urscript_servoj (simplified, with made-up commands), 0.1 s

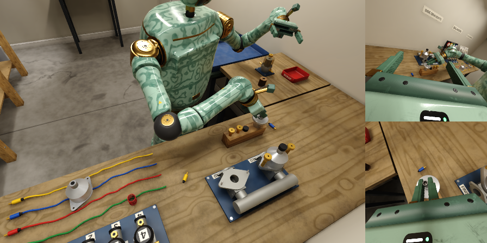R joints 80 29 -76 114 -143 72 11, 496 31 135, 40 57 -72, 82 -58 -1, 11. L joints -1 49 50 130 -83 77 -39, 379 326 333, 63 -78 -7, -76 -63 16, 110. Torso joints 317. Base. Camera 656 -627 701, -47 49 -74, 70 71 3
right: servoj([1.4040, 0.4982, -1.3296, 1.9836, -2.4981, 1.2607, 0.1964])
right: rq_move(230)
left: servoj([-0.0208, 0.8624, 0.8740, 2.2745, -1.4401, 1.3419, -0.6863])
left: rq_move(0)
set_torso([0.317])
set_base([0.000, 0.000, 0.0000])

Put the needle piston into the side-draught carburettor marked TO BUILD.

right: servoj([1.4601, 0.4976, -1.3027, 1.9935, -2.4510, 1.3066, 0.1841])
right: rq_move(255)
set_base([0.000, 0.000, 0.0001])
